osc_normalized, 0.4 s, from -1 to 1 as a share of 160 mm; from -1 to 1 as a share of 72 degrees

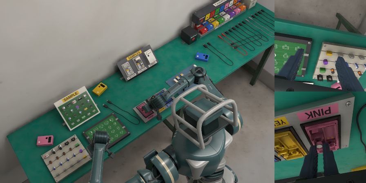R 443 -17 49, 50 0 -87, 0 100 0, 11. L 344 392 133, 22 13 -97, -1 99 14, 60. Base. Camera -282 543 1474, 49 -33 -81, -60 -80 -3

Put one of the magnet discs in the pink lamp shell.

[0.000, 0.005, -0.049, 0.000, 0.000, 0.000, 0.83, 0.000, 0.000, 0.000, 0.000, 0.000, 0.000, -0.10, 0.000, 0.000, 0.000]
